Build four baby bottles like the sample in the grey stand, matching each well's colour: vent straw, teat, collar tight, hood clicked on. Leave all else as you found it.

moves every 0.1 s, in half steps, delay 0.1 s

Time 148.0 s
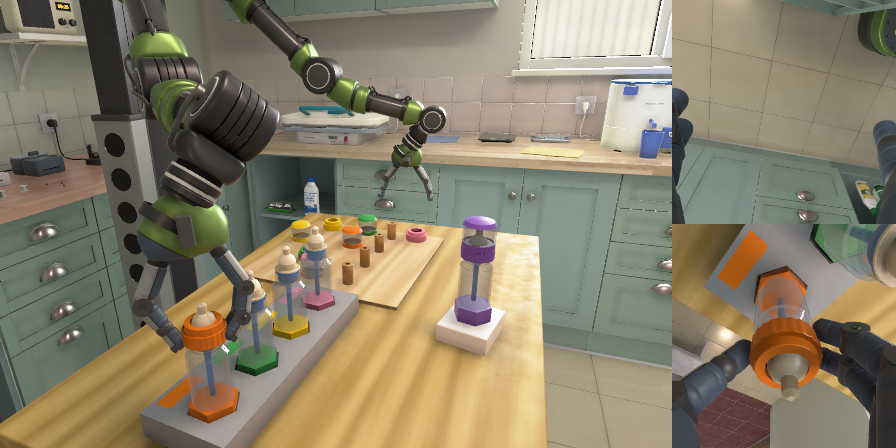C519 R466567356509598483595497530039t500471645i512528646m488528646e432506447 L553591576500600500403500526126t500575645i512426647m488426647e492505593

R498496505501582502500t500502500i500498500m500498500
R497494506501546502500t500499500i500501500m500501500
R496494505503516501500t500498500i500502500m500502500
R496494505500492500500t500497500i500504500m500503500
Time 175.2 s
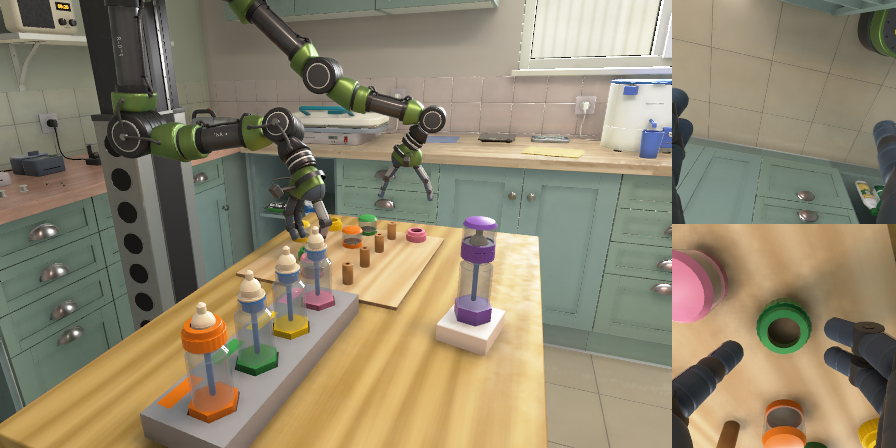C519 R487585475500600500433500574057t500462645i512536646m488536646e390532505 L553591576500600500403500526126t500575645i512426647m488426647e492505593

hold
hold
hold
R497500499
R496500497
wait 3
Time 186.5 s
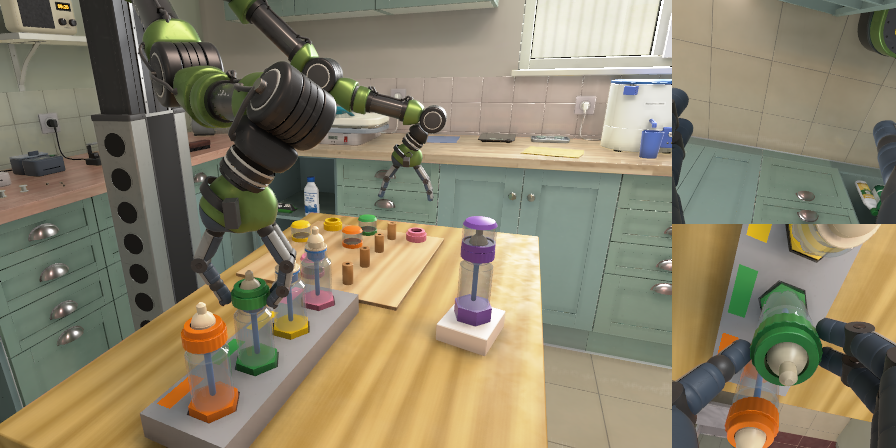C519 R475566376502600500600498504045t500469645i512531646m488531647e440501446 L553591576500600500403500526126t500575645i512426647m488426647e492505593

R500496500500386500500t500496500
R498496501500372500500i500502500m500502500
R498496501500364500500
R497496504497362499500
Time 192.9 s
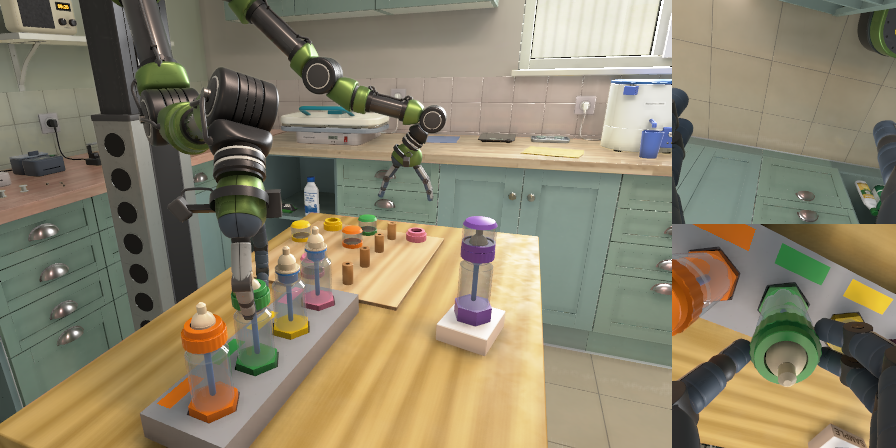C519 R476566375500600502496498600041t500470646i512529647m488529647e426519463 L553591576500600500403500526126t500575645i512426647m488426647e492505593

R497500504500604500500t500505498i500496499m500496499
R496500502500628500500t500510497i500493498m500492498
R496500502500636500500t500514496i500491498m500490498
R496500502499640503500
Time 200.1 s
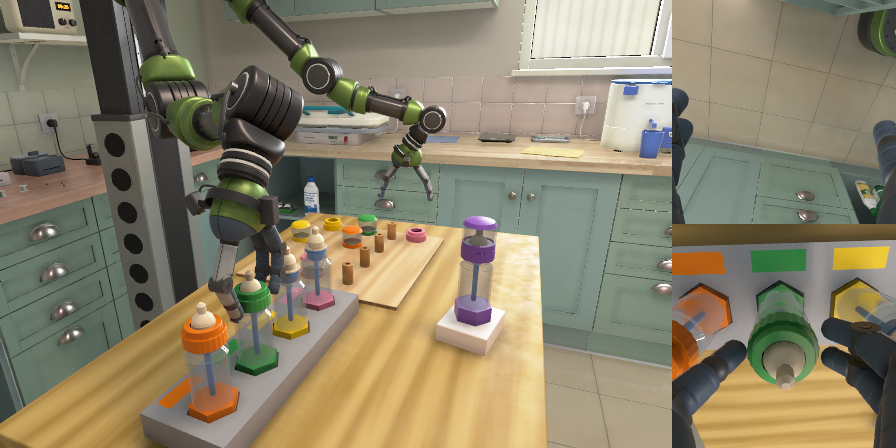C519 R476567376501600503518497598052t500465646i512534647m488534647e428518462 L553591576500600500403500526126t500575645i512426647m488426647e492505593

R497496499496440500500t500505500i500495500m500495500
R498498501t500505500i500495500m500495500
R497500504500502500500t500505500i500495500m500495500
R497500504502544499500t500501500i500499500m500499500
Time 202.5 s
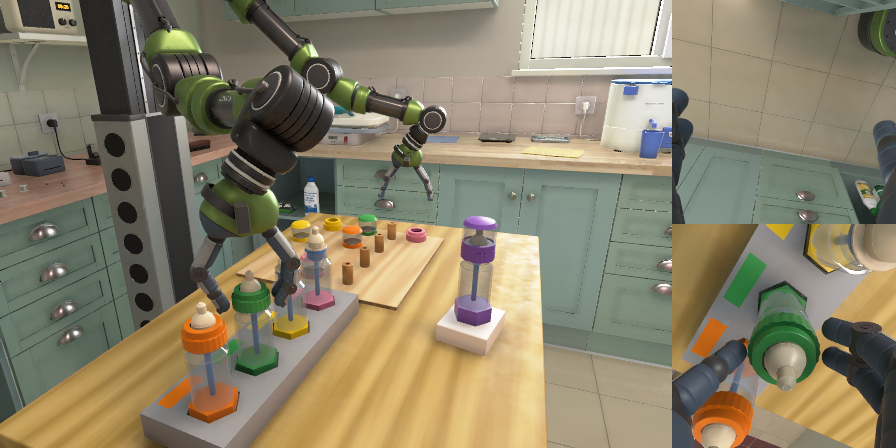C519 R476567375502600502588497547053t500464645i512535646m488535646e437508452 L553591576500600500403500526126t500575645i512426647m488426647e492505593

R496496502498364501500
R498496501497362499500
R499498503497362499500
R498498501497384499500t500505500i500495500m500495500
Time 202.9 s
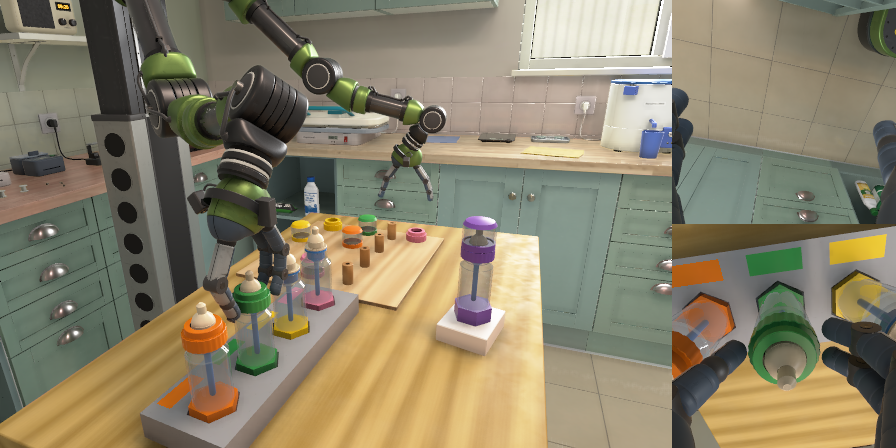C519 R476567376501600503527497596053t500464645i512535646m488535646e429517461 L553591576500600500403500526126t500575645i512426647m488426647e492505593

R498496501496422500500
R498496501497458499500
R498498501500486500500t500505500i500495500m500495500
R497500504500522500500i500495500m500495500
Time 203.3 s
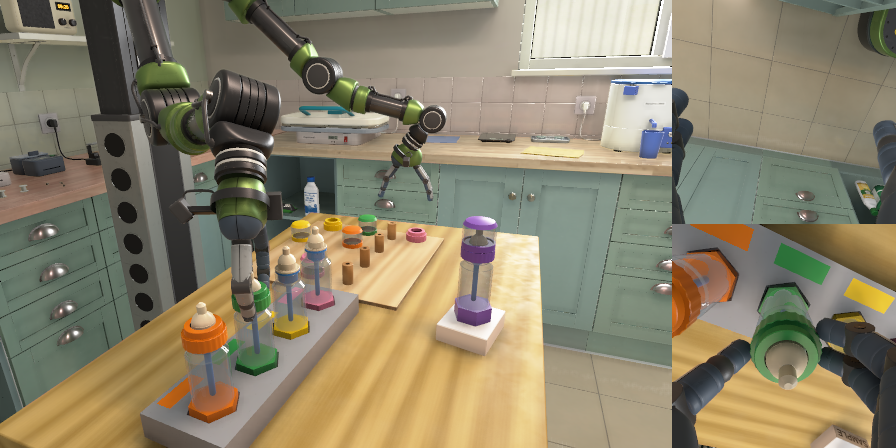C519 R476567375500600502493498600045t500469645i512530646m488531646e426519463 L553591576500600500403500526126t500575645i512426647m488426647e492505593

R497500504500566500500t500501500m500499500
R497500504500604500500t500504499i500498499m500497499
R496500502500628500500t500509498i500495499m500494499
R496500502498636501500t500514496i500492498m500491498
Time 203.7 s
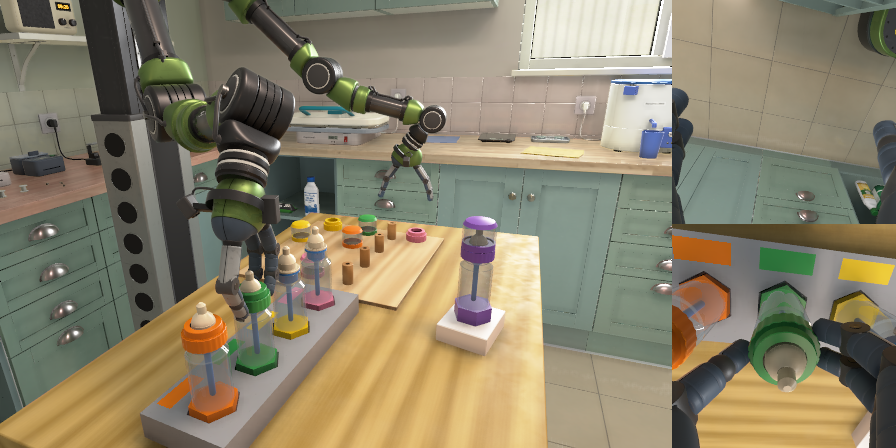C519 R475567376501600503532497595041t500470645i512528646m488529646e429517462 L553591576500600500403500526126t500575645i512426647m488426647e492505593

R496500502498640501500
R496500502499640503500t500513497i500490498m500490498
R497500504501640502500
R495498503501616502500t500506499i500495499m500495499
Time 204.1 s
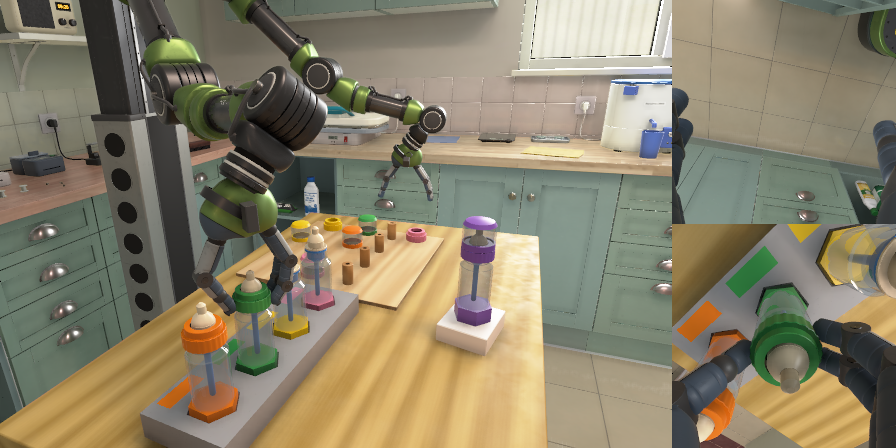C519 R475567376503600501595497532039t500472645i512528646m488528646e438505450 L553591576500600500403500526126t500575645i512426647m488426647e492505593

R495496503501576502500t500500499i500501500m500501500
R496496502501538502500t500499500i500502500m500502500
R497496504t500498500i500503500m500503500
Rt500497500i500504500m500504500
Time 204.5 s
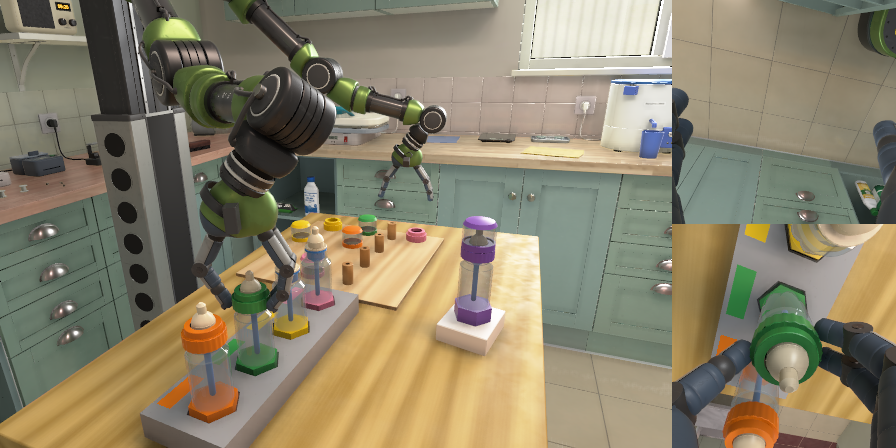C519 R475567376502600500600498500043t500470644i512530646m488530646e441500446 L553591576500600500403500526126t500575645i512426647m488426647e492505593

Rt500495500i500505500m500504500
hold
Rm500502500
R499496503500494500500t500498501
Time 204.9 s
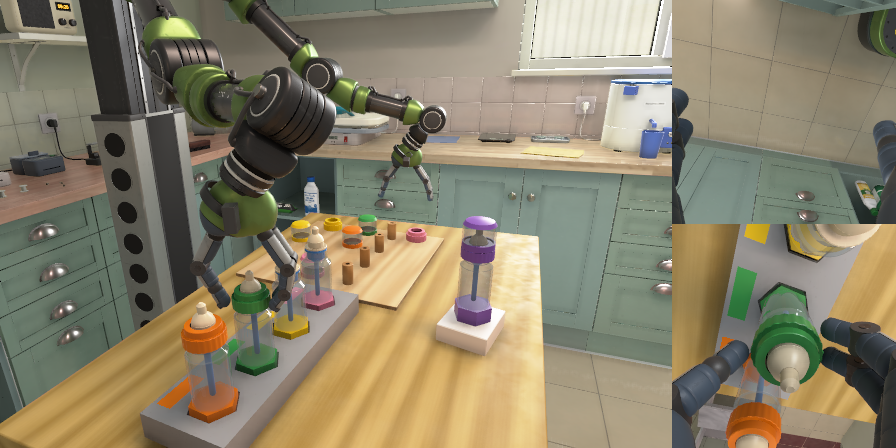C519 R475567376502600500600498499051t500466645i512534646m488534646e441500445 L553591576500600500403500526126t500575645i512426647m488426647e492505593

R499496503499460498500
R499496503499420498500
R499498503498392501500
R498496501498380501500
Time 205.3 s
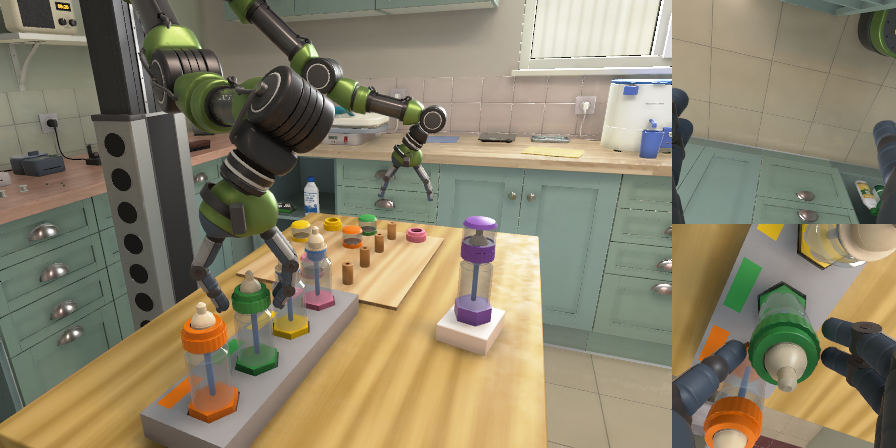C519 R475567376503600501596497526053t500464645i512535646m488534646e439503448 L553591576500600500403500526126t500575645i512426647m488426647e492505593

R498496501498376501500
R498498501498376501500
R498498501498376501500
R497498504497382499500t500504500i500496500m500496500
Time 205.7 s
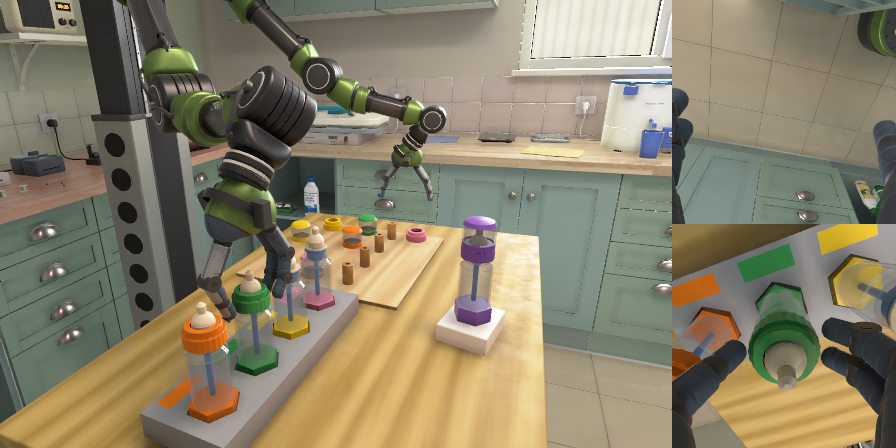C519 R476567375501600503547497588053t500464645i512535646m488534646e432515459 L553591576500600500403500526126t500575645i512426647m488426647e492505593

R496496502497410499500t500505500
R496496502497444499500t500505500i500496500m500495500
Rt500505500i500496500m500496500
R499498503500502500500t500505500i500496500m500496500
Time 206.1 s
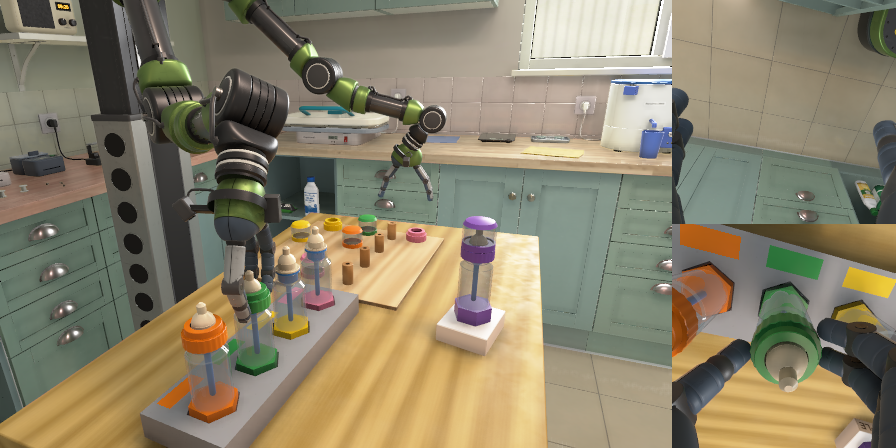C519 R475567375500600502509498600045t500469646i512531646m488530646e427518462 L553591576500600500403500526126t500575645i512426647m488426647e492505593

R499500503500546500500t500505500i500496500m500496500
R497500504500584500500t500505499
R496500502500592500500t500517494i500488497m500487497
R496500502498582501500t500528488i500479493m500479493
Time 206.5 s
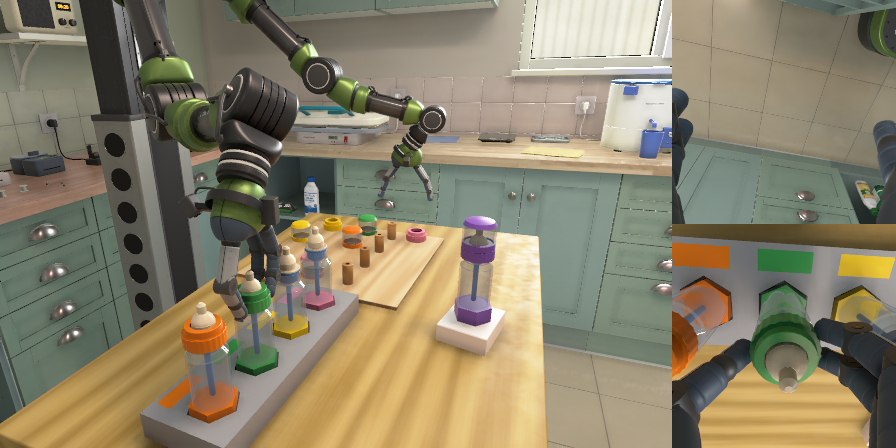C519 R475567375501600502536497593041t500471646i512529646m488528647e429517461 L553591576500600500403500526126t500575645i512426647m488426647e492505593

R496500502498566501500t500531486i500476492m500476492
R496498502498556501500t500530487i500475492m500475491
R497498504500550500500
R497498504500544500500t500529488
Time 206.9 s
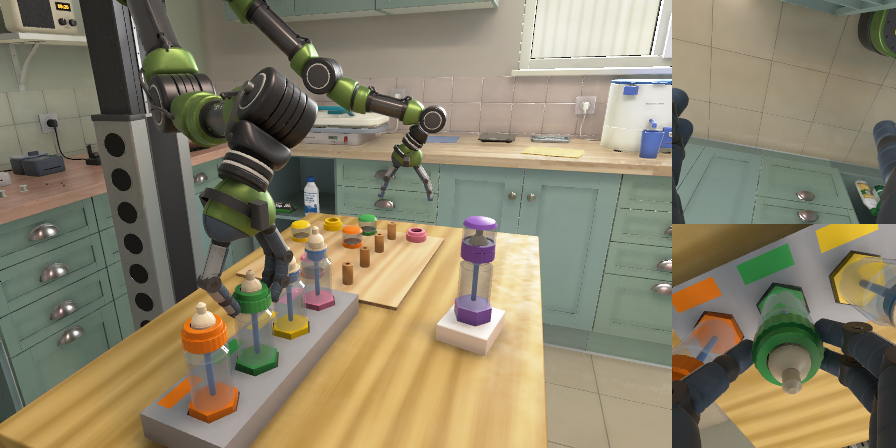C519 R475567375502600501569498573037t500474644i512529646m488528646e433513457 L553591576500600500403500526126t500575645i512426647m488426647e492505593

R497498504500542500500
R499498503501538502500
R499498503501526502500
hold
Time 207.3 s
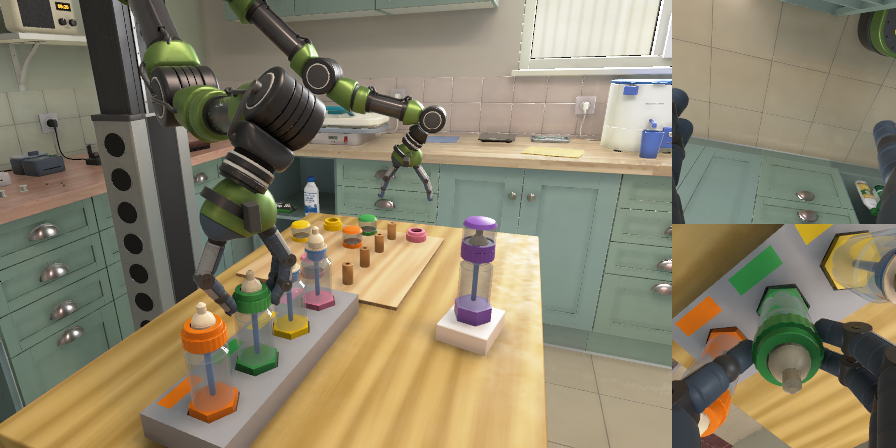C519 R475567375502600501584497555037t500474644i512529646m488528646e436510454 L553591576500600500403500526126t500575645i512426647m488426647e492505593

R499498503498506501500
hold
hold
hold
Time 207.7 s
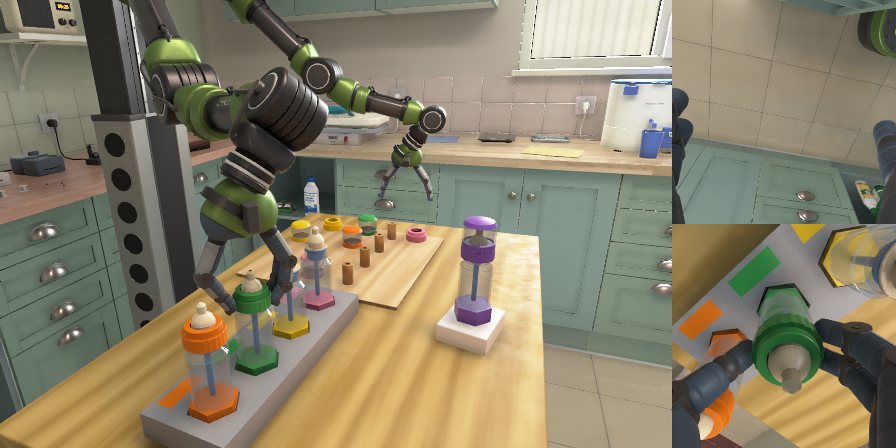C519 R475567375502600501585498553037t500474644i512529646m488528646e437509453 L553591576500600500403500526126t500575645i512426647m488426647e492505593

R496498502500518500500
R497498504500534500500
R497498504500544500500
R497498504500546500500
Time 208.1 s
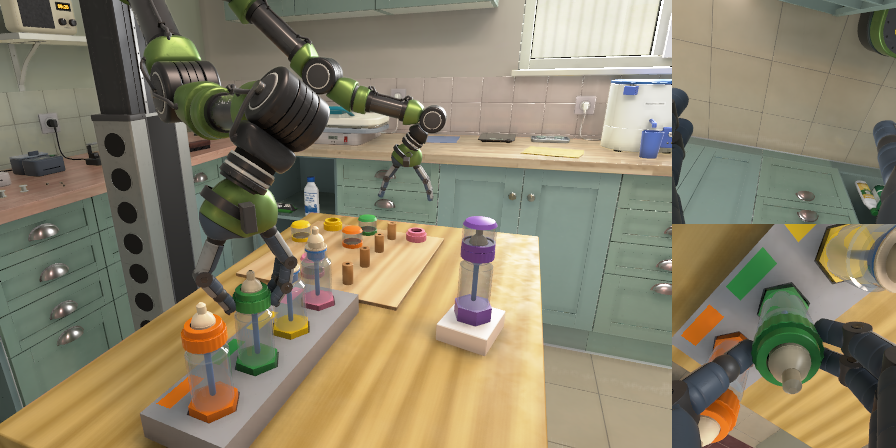C519 R475567376502600501591498541037t500474644i512529646m488528646e438507452 L553591576500600500403500526126t500575645i512426647m488426647e492505593

R497498504500534500500
hold
hold
hold
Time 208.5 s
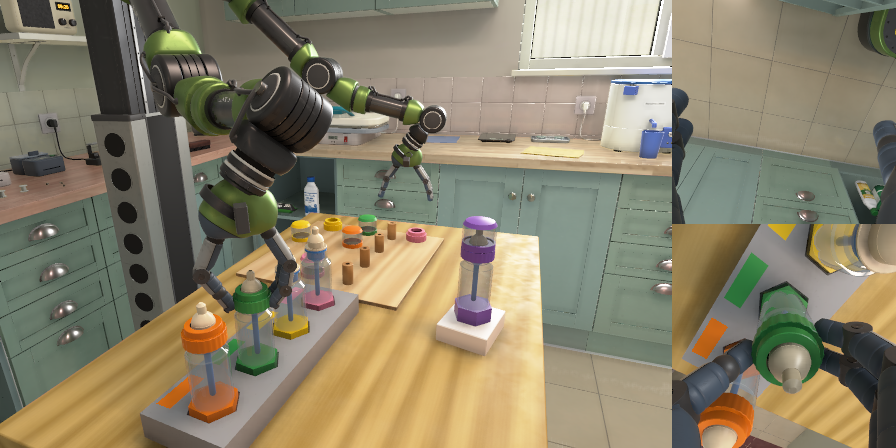C519 R475567376503600501596497529038t500474644i512529646m488528646e439505450 L553591576500600500403500526126t500575645i512426647m488426647e492505593

hold
R497498504498522501500
R497498504500538500500
R497498504501542502500
R497498504501536502500t500522492i500480494m500480494
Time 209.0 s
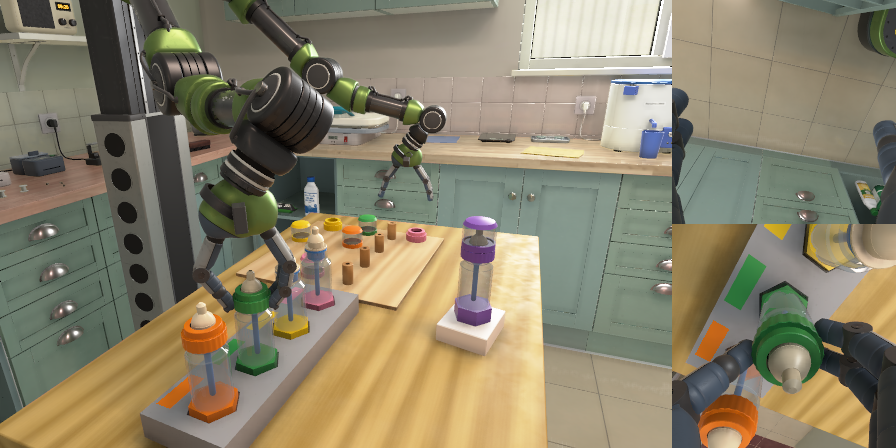C519 R475567376503600500598497522038t500474644i512529646m488528646e439504449 L553591576500600500403500526126t500575645i512426647m488426647e492505593

Rt500508498i500493499m500493499
R497500504t500499500i500501500m500501500
R497498504500510500500t500498500i500502500m500502500
R498496505500500500500t500497500i500503500m500503500
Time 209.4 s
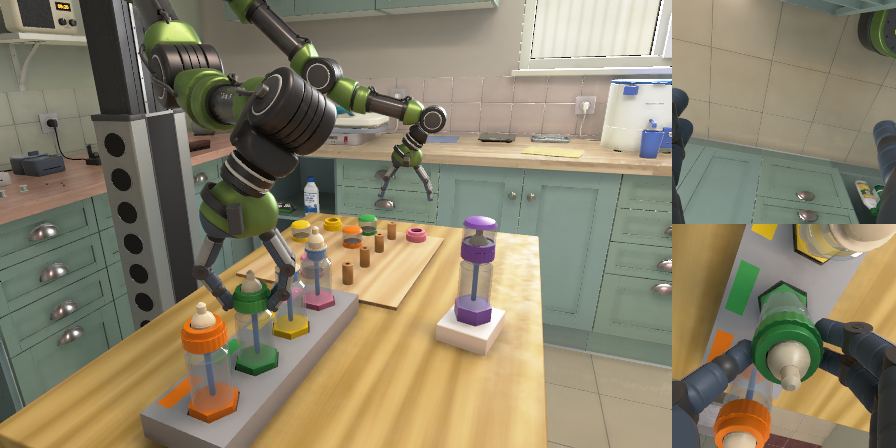C519 R475567375502600500600498508041t500472644i512530646m488529646e440501446 L553591576500600500403500526126t500575645i512426647m488426647e492505593

R499496503499458498500t500497500i500504500m500504500
R499494503499420498500t500493500i500506500m500506500
R496484502498426501500t500494501i500504500
R497470504498456501500m500503500
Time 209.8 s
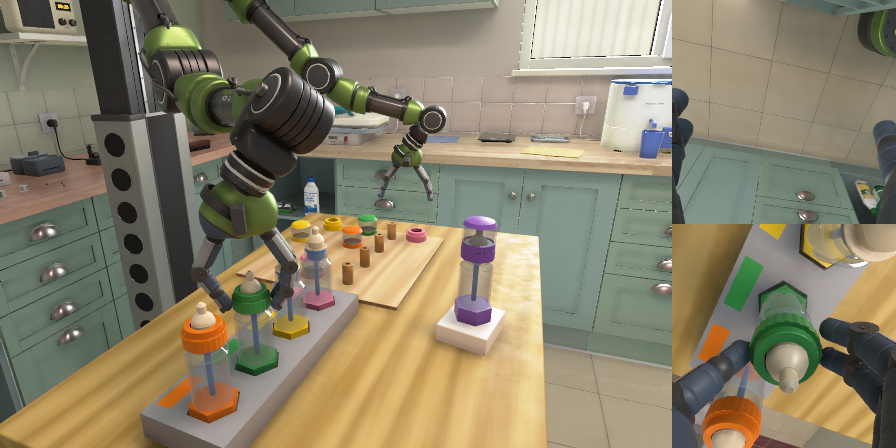C519 R475567375503600501594497534051t500466644i512535646m488534646e438507451 L553591576500600500403500526126t500575645i512426647m488426647e492505593

R499450507498482501500
R500434513500490500500
R502424526500488500500
R505424545500484500500
